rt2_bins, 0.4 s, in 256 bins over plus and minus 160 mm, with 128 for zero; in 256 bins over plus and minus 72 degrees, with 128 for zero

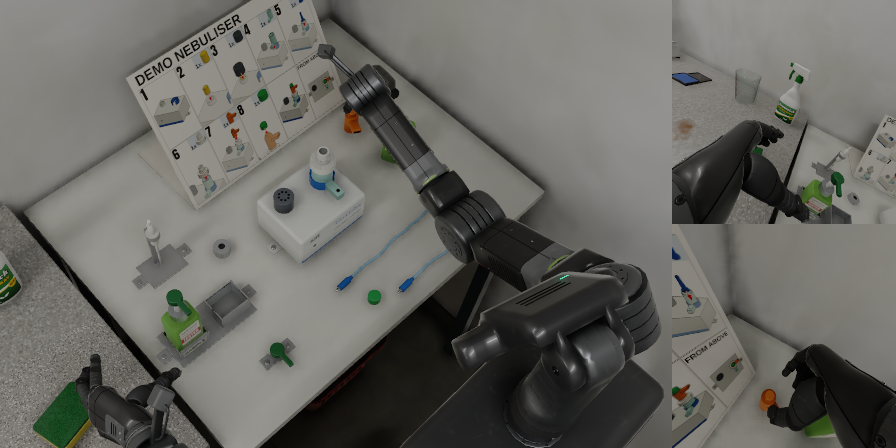R 661 -421 105, 34 5 -94, 14 -99 0, 30, tips 15 15 124, 15 78 125, 6 43 74, -10 40 66, -22 39 59. L 440 261 231, 53 -63 -57, -77 -64 0, 96, tips 15 12 123, 21 -106 124, 4 -106 125, -13 -107 122, -28 -104 102. Base. Camera -25 366 1322, 35 -39 -85, -69 -73 5

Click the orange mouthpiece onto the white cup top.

0 128 128 126 128 128 128 199 128 135 127 128 123 127 128 128 128 128 128 127 128 128 128 128 128 128 128 128 128 0 128 128 128 128 128 128 128 128 128 128 128 128 128 128 128 128 128 128
